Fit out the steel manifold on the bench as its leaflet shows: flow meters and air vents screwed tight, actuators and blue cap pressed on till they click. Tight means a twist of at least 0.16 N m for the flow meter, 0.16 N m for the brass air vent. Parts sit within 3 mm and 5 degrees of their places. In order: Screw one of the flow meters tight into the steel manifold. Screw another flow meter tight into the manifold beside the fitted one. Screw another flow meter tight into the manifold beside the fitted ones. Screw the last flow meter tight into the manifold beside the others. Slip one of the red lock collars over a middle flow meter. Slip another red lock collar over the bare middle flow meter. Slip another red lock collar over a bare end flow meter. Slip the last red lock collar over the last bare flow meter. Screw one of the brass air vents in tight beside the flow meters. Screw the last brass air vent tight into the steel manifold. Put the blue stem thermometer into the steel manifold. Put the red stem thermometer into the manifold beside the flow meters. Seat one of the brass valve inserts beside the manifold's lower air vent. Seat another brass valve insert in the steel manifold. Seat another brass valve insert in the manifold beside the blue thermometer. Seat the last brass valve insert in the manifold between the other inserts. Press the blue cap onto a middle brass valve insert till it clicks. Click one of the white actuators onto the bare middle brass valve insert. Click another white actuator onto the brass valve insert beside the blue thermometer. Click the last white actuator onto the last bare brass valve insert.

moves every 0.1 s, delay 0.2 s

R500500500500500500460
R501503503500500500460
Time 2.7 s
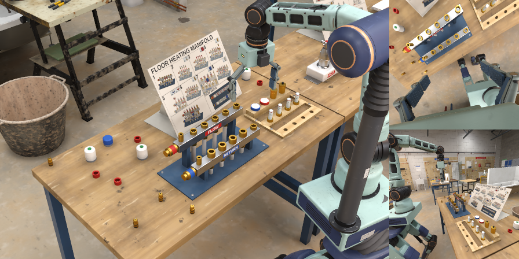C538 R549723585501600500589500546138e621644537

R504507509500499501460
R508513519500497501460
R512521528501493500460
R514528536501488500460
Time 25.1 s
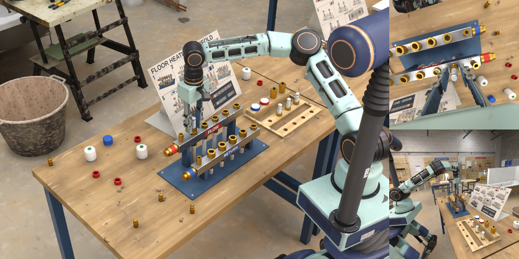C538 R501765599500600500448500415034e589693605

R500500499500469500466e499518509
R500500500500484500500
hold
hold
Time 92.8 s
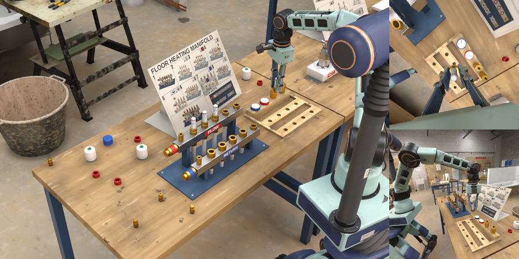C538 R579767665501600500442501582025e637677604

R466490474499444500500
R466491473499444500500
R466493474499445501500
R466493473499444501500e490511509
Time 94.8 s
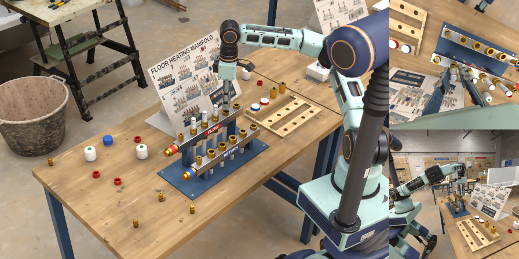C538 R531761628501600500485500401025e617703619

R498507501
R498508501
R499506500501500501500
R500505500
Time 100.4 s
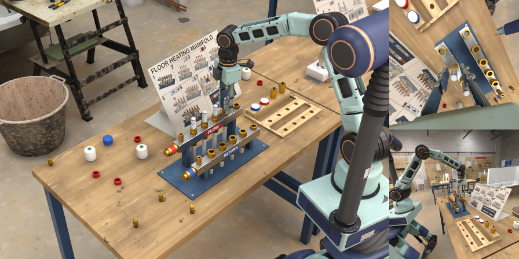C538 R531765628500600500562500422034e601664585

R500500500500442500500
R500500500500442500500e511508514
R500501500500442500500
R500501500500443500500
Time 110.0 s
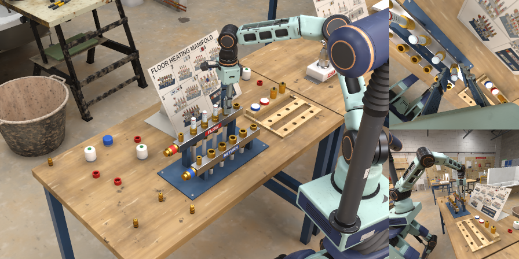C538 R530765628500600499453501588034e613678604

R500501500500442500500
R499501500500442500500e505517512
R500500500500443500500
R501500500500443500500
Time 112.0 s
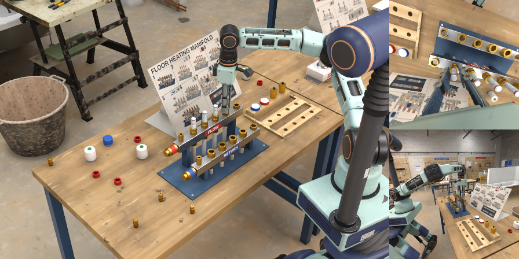C538 R530765628500600500465500406025e617700617

R500500500500557499500e498486493
R500500500500557499500
R500500500500558500500e498485492
R500500500500558500500
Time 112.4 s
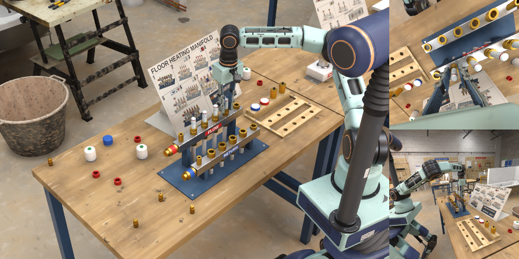C538 R530765628500600500408500461025e617693614

R500500500499558500500e497485491
R500500500500558500500
R500500500500558500500e496485490
R500500500500558499500
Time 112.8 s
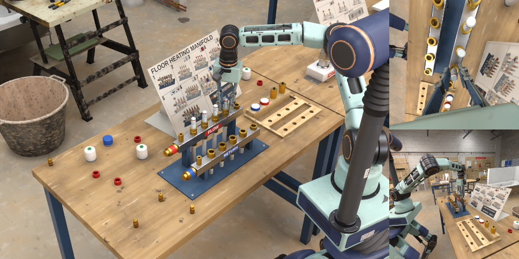C538 R531765628500600500412500547025e616686610

R500500500499558499500
R500500500499557500500e494486489
R500500500500558500500
R499500500500558500500e493487488
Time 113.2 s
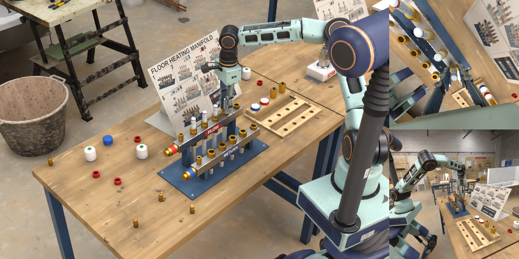C538 R531765628500600500479500598025e614680605

R499500500499559500500
R500500500499557500500
R500500500500558500500e492488487
R500499500500557500500
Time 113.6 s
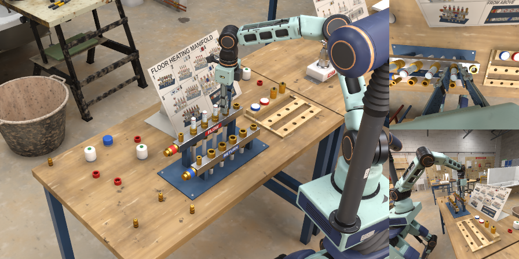C538 R531765628500600500562500578025e610674599

R500499500500557500500
R500499500500558500500e491490487
R500499500500558500500
R500499500500558500500
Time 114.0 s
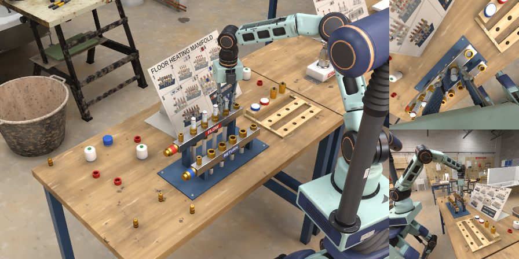C538 R531765628500600500600500503025e607669593

R500499500500558500500e491493488
R500499500500558500500
R500499500500558500500
R500499500500559500500
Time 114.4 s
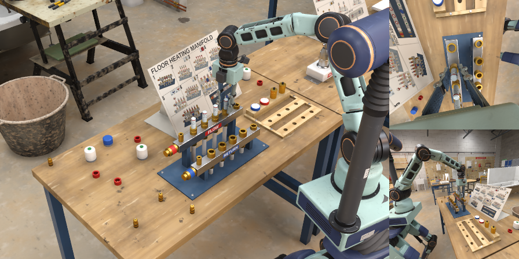C538 R531766628500600500566500425025e603666588

R500499500500559500500e491496490
R501500500500551500500
R501500500500541499500e488496487
R500500500500526500500e488496487
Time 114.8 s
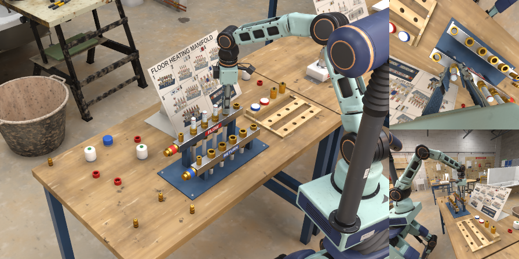C538 R530765628500600499486499401026e599664583

R499500500500512500500
hold
hold
hold
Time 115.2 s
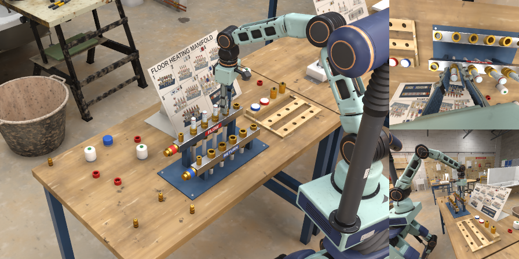C538 R531765628500600500456500410025e596663580

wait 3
R499501500
hold
hold
R499501500500500500510
R499501500500500500509
hold
R501500500
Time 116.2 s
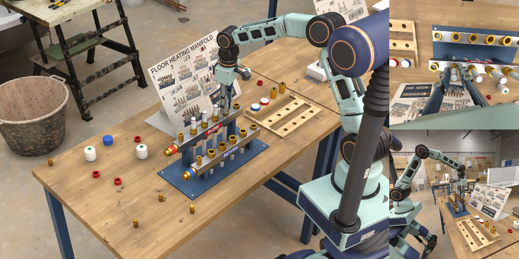C538 R530766628500600500456500410031e596663580

hold
hold
hold
R500500500500484500500
R500500500500466500500
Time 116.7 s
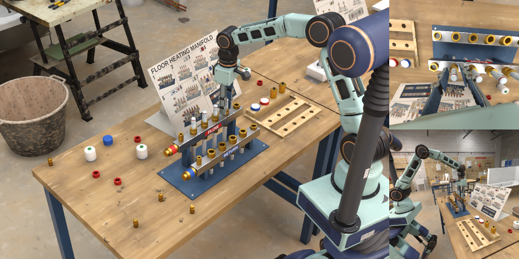C538 R530766628500600500456500410034e596663580

R500500500500456500500
R500500500500452500500
R500500500500455500500
R500500500500461500466e507503509
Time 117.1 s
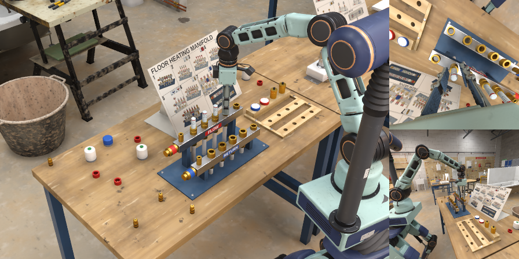C538 R530766628500600500515500401034e598664582

R500500500500478500500
hold
R500500500500499500500
R500500500500502500500
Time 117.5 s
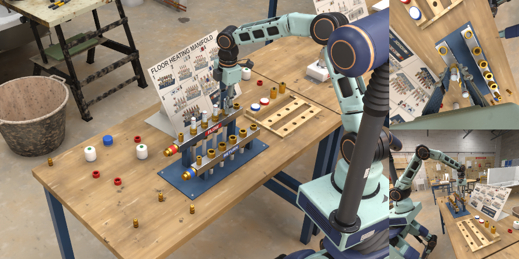C538 R530766628500600500550500413025e600664585

R500500500500513500500
R500500500500527500500
R500500500500541500500
R500500500500549500500
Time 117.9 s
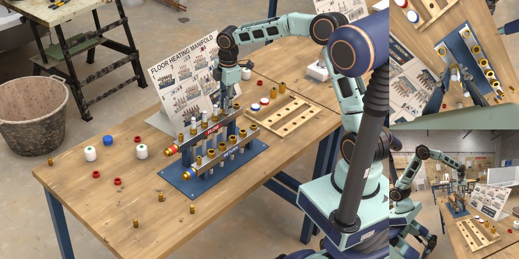C538 R531766628500600500532500405026e599664583

R499500500500549500500e494498493
R500500500499544500500
R501500499499527500500
hold
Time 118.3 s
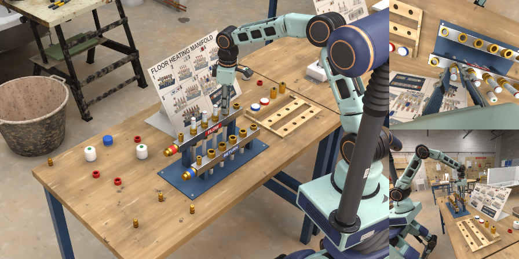C538 R530766628500600499464499407025e596663580

R500500499500502499500
hold
hold
R500500499500500500510
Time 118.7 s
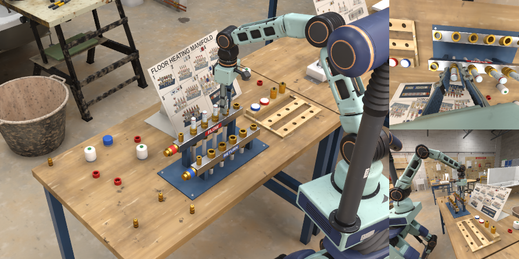C538 R530766628500600499456500410025e595663580

R500500499500500500509
hold
hold
hold
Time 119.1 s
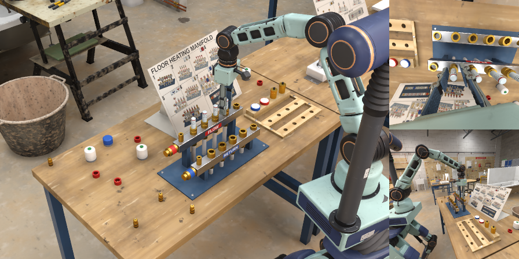C538 R530766628500600499456500410034e595663580

hold
R500492500e497497492
R500481500e497494487
R500466499e502492487
R501457500
R501463500
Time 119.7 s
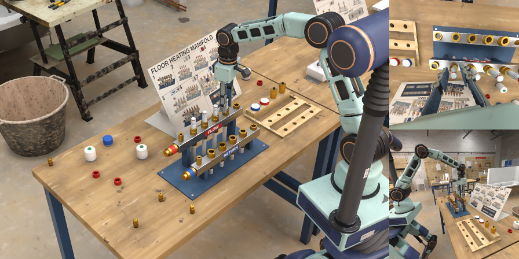C538 R530760628500600499456500410034e595660575

R499476500
R499489501
hold
hold
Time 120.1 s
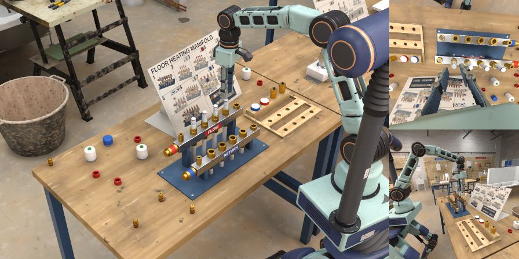C538 R530746628500600500456500410034e596659573

hold
R500500499 B501500501
B505504507
B513512519
B522520532
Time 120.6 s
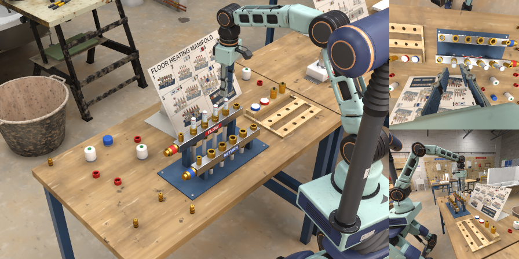C538 R530746628500600499456500410034e595659573

B528527542
B533531548
B535532551
B534532550
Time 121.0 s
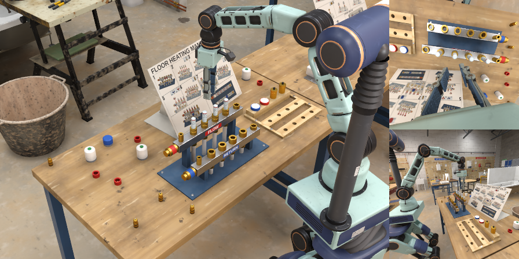C538 R507746621500600499466499406034e575659573

B530529546
B525523538
B517515525
B508508512
